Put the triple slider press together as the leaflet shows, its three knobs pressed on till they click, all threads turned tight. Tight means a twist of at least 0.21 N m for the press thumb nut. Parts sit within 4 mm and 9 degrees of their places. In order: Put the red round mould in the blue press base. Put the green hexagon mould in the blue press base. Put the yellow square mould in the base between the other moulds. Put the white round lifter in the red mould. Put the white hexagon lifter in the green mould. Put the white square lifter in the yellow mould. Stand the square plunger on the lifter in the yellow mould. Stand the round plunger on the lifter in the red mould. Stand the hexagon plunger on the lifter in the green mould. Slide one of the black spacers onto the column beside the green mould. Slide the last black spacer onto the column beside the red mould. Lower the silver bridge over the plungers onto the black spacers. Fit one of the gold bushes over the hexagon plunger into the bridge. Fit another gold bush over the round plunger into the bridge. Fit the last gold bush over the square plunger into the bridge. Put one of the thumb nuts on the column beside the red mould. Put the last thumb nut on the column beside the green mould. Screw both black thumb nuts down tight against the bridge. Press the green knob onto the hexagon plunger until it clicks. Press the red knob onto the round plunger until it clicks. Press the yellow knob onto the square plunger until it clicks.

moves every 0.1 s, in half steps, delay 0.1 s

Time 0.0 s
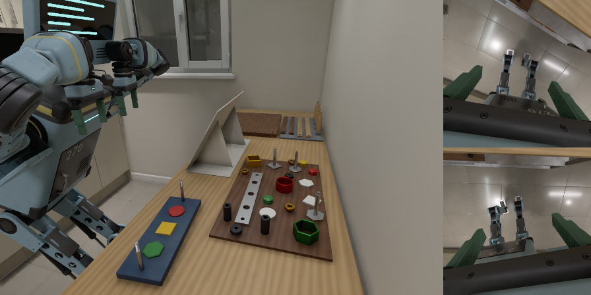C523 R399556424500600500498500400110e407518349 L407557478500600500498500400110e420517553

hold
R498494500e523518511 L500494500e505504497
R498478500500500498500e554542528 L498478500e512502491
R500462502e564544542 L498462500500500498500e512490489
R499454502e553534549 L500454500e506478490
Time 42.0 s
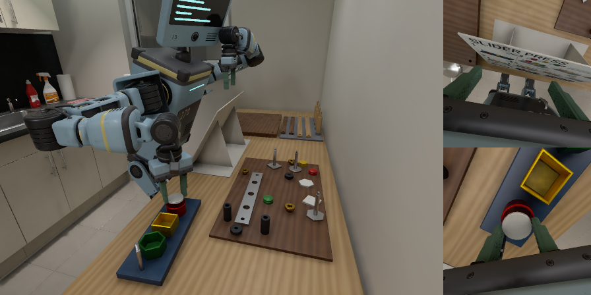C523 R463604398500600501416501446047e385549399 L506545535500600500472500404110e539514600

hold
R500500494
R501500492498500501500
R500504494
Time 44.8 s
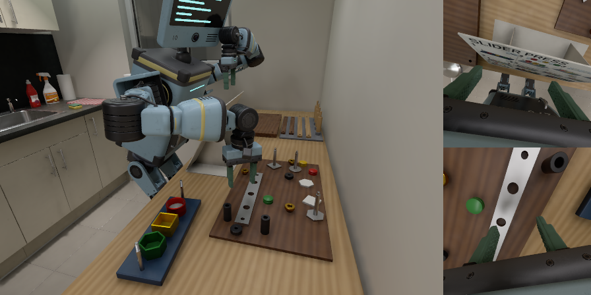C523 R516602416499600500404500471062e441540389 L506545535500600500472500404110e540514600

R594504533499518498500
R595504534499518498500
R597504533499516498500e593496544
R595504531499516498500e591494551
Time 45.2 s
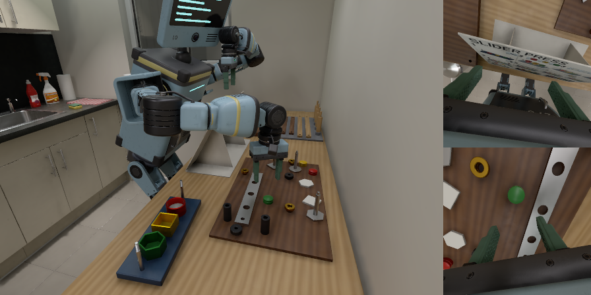C523 R537603424500600500401500484062e462540396 L506545535500600500472500404110e539514600

R595506531499516498500
R595510534500516500500
R594510533502514499500
R591510530499512498500
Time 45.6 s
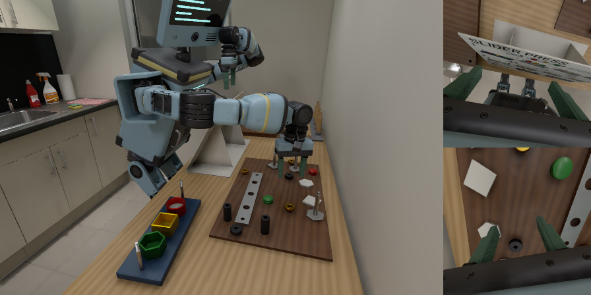C523 R558605432499600501400499496062e482540408 L506545535500600500472500404110e539514600

R573512524499508498500
R551510517499506498500
R528506508
R510502502
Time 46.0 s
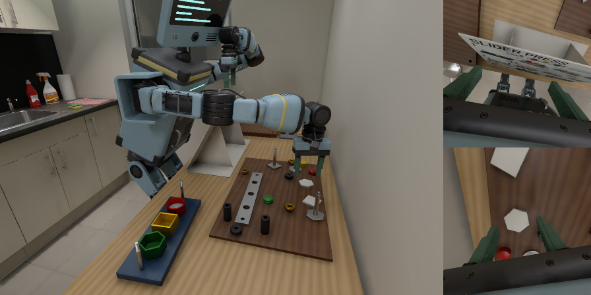C523 R572607437499600501400499503062e496543424 L506545535500600500472500404110e539514600

hold
hold
hold
R498504504502498499500
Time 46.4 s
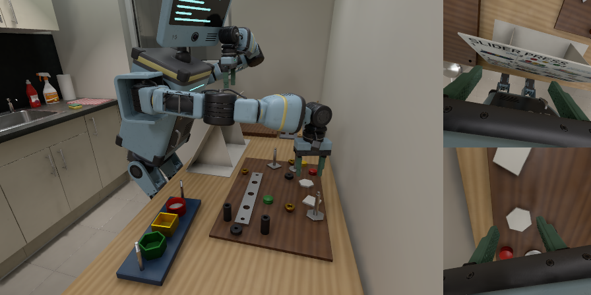C523 R573607437500600500400500503062e497544425 L506545535500600500472500404110e539514600

R495508510504498499500
R495518507
R500526503
R500530500
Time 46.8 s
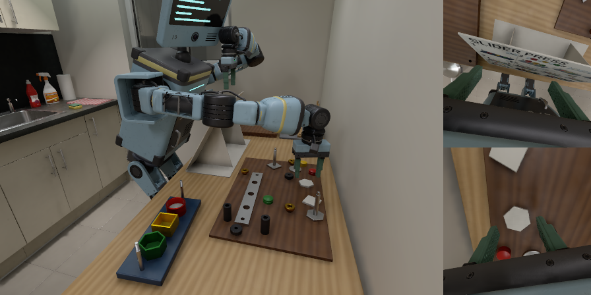C523 R572610439500600502400500502062e496545424 L506545535500600500472500404110e539514600

R500526500
R500522500
R500518500
R500510500
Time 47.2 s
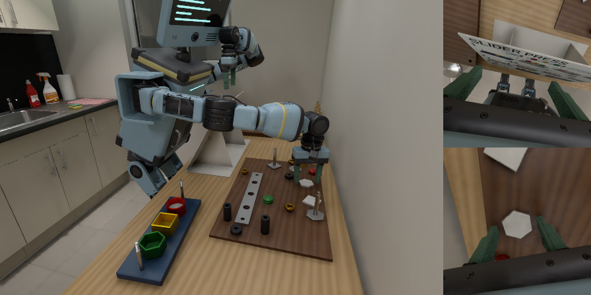C523 R572616439500600502400500502062e496548425 L506545535500600500472500404110e539514600

hold
R500500500500500500479
hold
hold
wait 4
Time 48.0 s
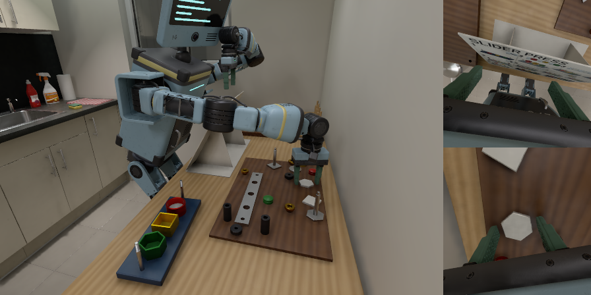C523 R572617439500600502400500502056e497549425 L506545535500600500472500404110e539514600

hold
hold
hold
R500486500
R496468498
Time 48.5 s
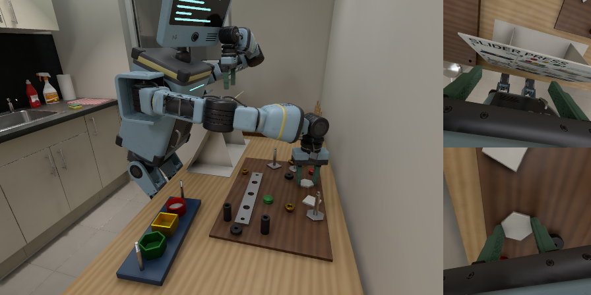C523 R572616439500600502400500502045e497549425 L506545535500600500472500404110e539514600

R482454489
R461450476
R436460460500502500500
R419478448
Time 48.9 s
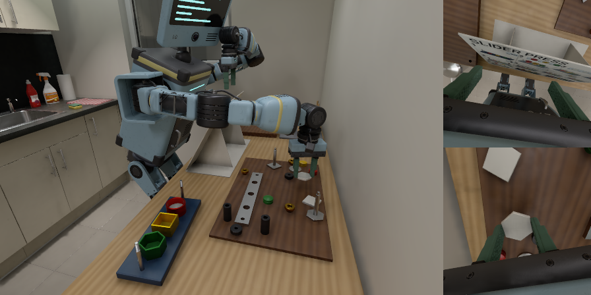C523 R566606435501600502400501502045e492544419 L506545535500600500472500404110e539514600

R408488442501504502500e421482426
R408490442
R409492443501504502500
R409494443501506502500
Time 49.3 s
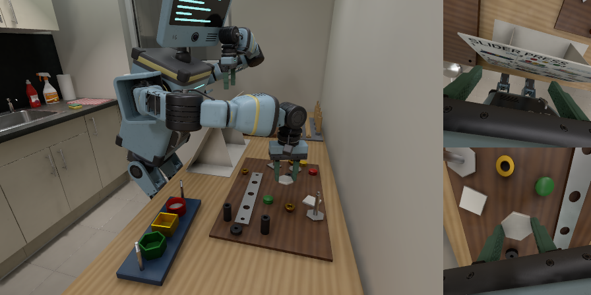C523 R547603422501600502400501504045e474540402 L506545535500600500472500404110e539514600

R408496442501506502500
R411496442500504503500
R411496442500504503500
R411498442500506500500
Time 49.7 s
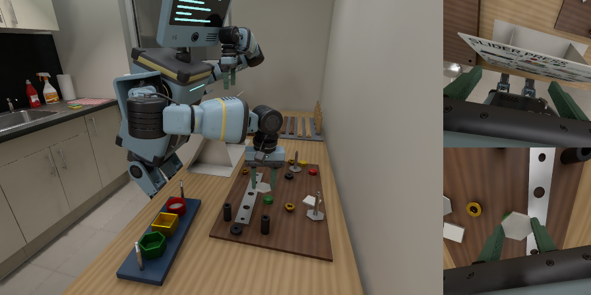C523 R527602409500600502400500508045e454540392 L506545534500600500472500404110e539514600

R411500442500506500500
R409500443501504502500
R409500443501504502500
R411500442500506500500
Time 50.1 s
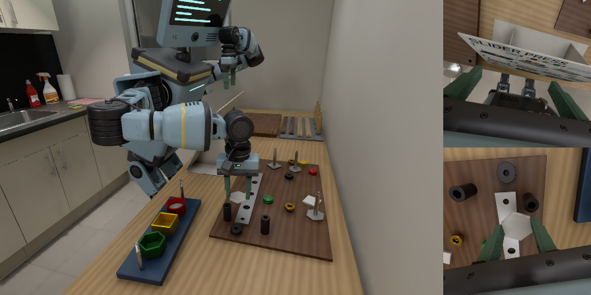C523 R507602396501600502401500512045e432542388 L506545535500600500472500404110e539514600

R411502442498506501500
R411502442500504503500
R412502444501504502500
R411502442500506500500
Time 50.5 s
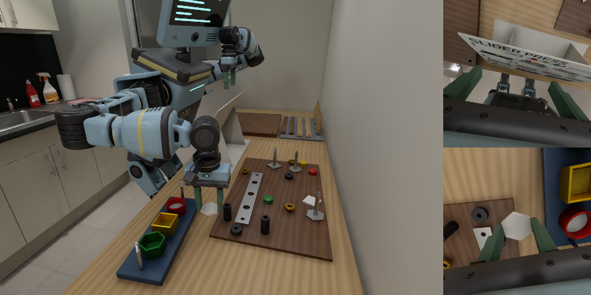C523 R487602383500600502401500516045e412544389 L506545535500600500472500404110e539514600

R411504442e427516523 Le501500502
R411506442498504501500
R412508444
R419510448501504502500
